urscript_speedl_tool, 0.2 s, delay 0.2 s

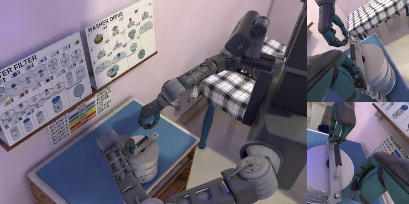R 58 1169 1085, 0 100 0, -97 0 -23, 19, tips 15 29 124, 24 63 125, 6 65 125, -10 42 56. L -34 1191 920, 0 100 0, -46 0 -89, 20, tips 15 -30 124, 24 -65 126, 6 -64 125, -10 -43 56. Base. Camera 1390, 5 68 73, 100 -7 0

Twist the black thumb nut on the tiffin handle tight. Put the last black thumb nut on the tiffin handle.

speedl(in_tool([0.018, -0.020, -0.009, 0.02, 0.01, 0.12]), a=5) # right
rq_move(243) # right
set_thumb([0.000, 0.000, 0.000]) # right
set_index([0.000, 0.000, 0.000]) # right
set_middle([0.000, 0.000, 0.000]) # right
set_ring([0.000, 0.000, 0.000]) # right
speedl(in_tool([0.000, 0.000, 0.000, 0.00, 0.00, 0.00]), a=5) # left
rq_move(241) # left
set_thumb([0.000, 0.000, 0.000]) # left
set_index([0.000, 0.000, 0.000]) # left
set_middle([0.000, 0.000, 0.000]) # left
set_ring([0.000, 0.000, 0.000]) # left
set_base([0.000, 0.000, 0.00])
